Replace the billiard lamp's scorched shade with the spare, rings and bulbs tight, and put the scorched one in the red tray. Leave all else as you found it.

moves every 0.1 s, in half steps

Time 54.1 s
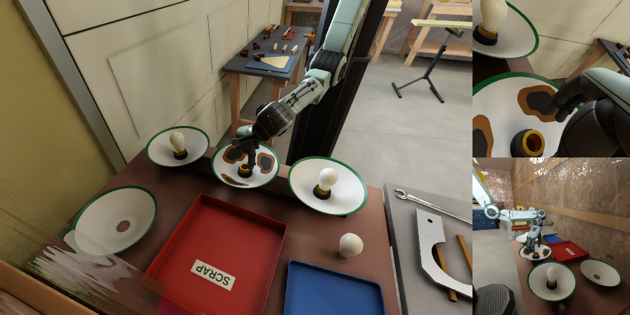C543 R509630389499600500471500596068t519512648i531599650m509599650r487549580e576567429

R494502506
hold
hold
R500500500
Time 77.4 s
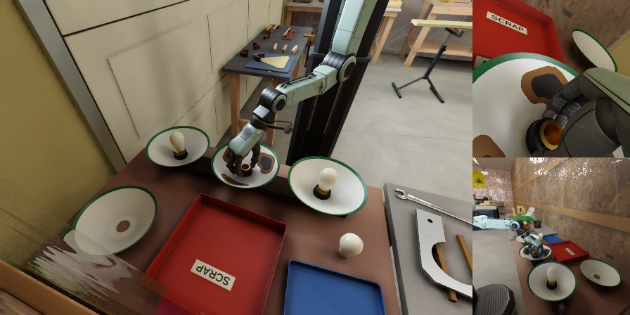C543 R508643389500600500421500439044t521523649i531586650m508587650r487552568e599577461

R500500504500454500500t498529493
R500500504500452500500
R498500503498450499500
R498500503498446499500
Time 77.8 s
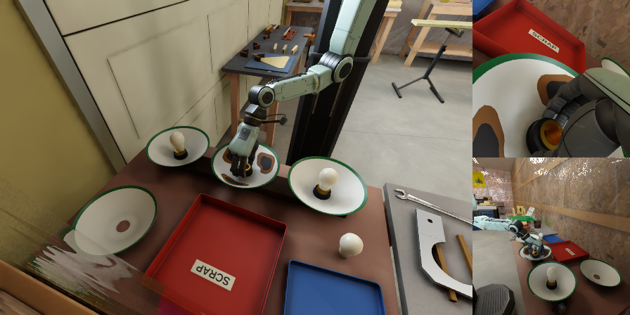C543 R509643389500600500449500414044t520523649i531586650m508587650r487552568e595577460

R498500503498442499500
R498500503501438498500
R498500503501434498500
R496500502498426499500
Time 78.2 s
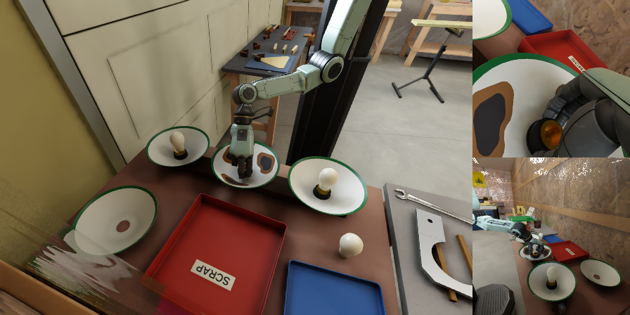C543 R509643389500600500497500400044t520523649i531586650m508588650r487552568e585575455

R496500502498420499500
R496500502501418498500
R494500501501414498500
R494500501501412498500
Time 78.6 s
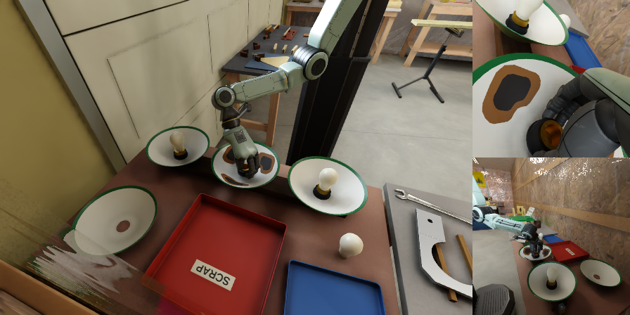C543 R509643389499600500558500418044t520523649i531586650m508588650r487552568e566569448

R494500501501412498500
R496500500501412498500
R496500500501412498500
R496500500501414498500t500517496i499491498m500490497
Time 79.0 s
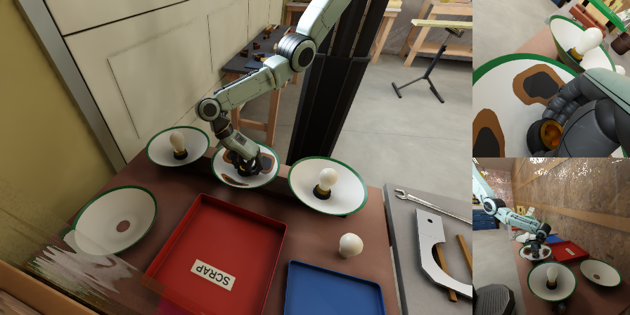C543 R509643390500600499596500472044t519523649i531586650m508588650r487552568e549557435

R497500498500422500500t500503500i500498500m500498500
R498498499500440500500t500499500i500501500m500501500
R498498499502470501500
R498500499502492501500t499500500i500501500
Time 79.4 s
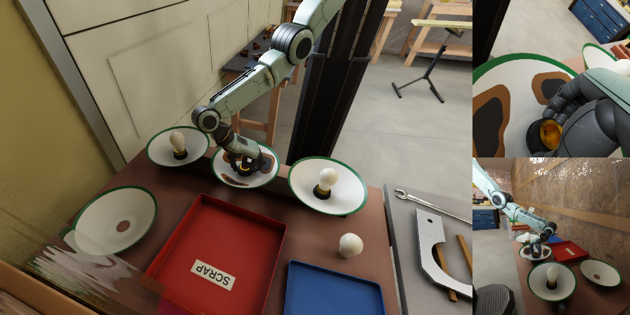C543 R508643389500600500600500507049t520521649i531588650m508590650r487552568e542547425

Rt499499500m500501500
Rt499496500i500503500m500503500
Rt500493500i499509500m500507500r500498505
R500500500501512498500t500495500r500497508
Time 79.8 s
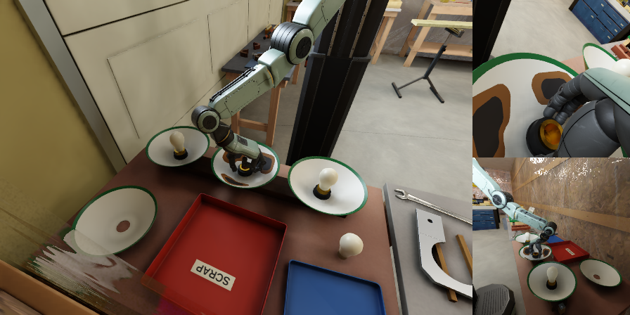C543 R508643389500600500600500506059t519516649i531594650m508595650r487551570e542547424

R500500500501538498500t500498500i500505500m500503500r500497508
R500500500500562500500i500500499r500499506
R501500503499578502500t500501500i500499500r500500504
R501500503499586502500r500500503
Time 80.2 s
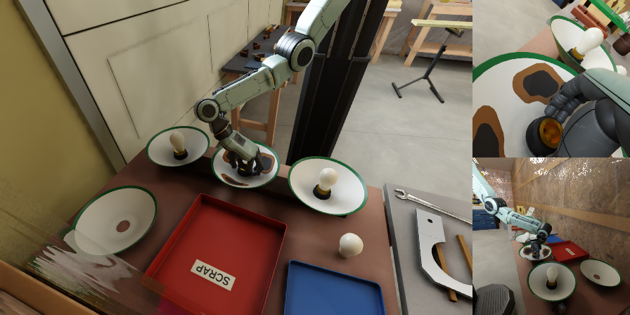C543 R508643389500600500591500458061t519516649i531596650m508597650r487549578e548556434

R502500501498590499500
R503500499498590499500
R503502499500590500500
R502500501499588502500
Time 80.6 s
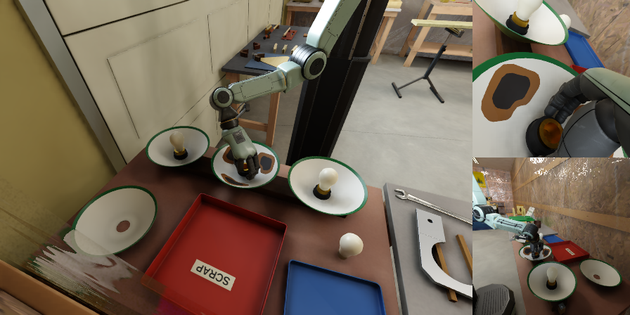C543 R508643389501600501544500410061t519516649i531596650m508597650r487549580e565568447

R502500501499586502500
R502500501499584502500
R500500500499578502500
R500500500499572502500
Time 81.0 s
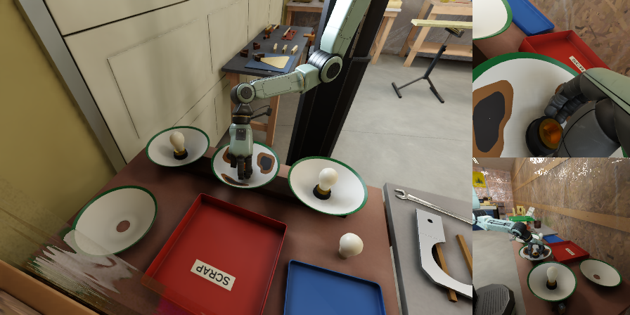C543 R508643389501600500484501401061t519516649i531596650m508597650r487549580e583575455

R500500500499568502500
R500500500499562502500
R501500498499558502500
R500500500501554503500
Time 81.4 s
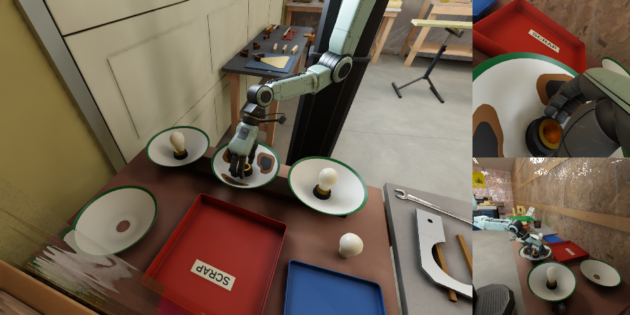C543 R508643389501600500441500419061t519516649i531596650m508597650r487549580e595577459

R500498500501550503500
R500500500500548500500
R500500500500546500500
R501500498500544500500
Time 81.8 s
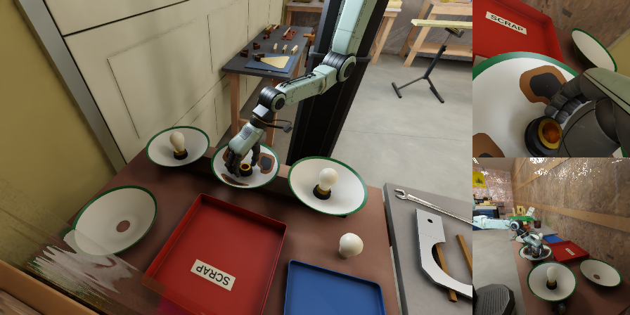C543 R508643389501600500416500446061t519516649i531596650m508597650r487549580e599577461

R501500498500546500500
R500500500502548501500
R500498500502548501500
R499500497500552500500
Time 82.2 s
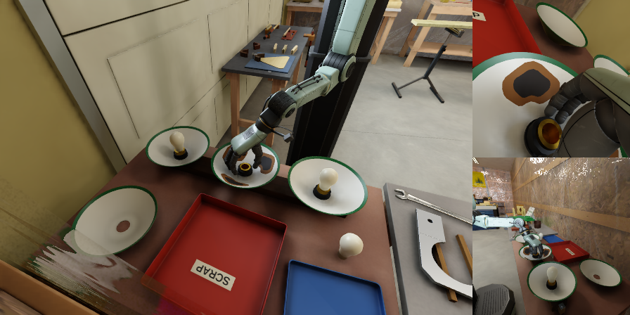C543 R508643389500600500402500480061t519516649i531596650m508597650r487549580e599577460

R501500498500556500500
R500500500500560500500
R498500499500564500500
R501502498501568498500
